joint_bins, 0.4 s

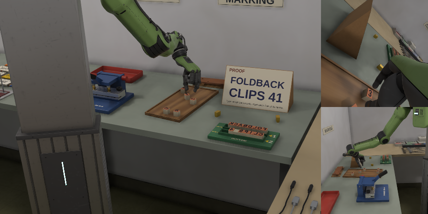R joints 17 31 60 -112 115, 338 -489 69, -20 12 -97, -73 -68 7, 17, tips 15 24 125, 15 69 125, 6 43 74, -10 40 66. Torso joints 854. Base. Camera -1503 -278 813, 91 -4 -41, -7 -100 -6

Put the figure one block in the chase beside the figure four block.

134 118 126 133 218 43 128 128 128 128 128 128 128 128 128 128 128 128 128 128 128 128
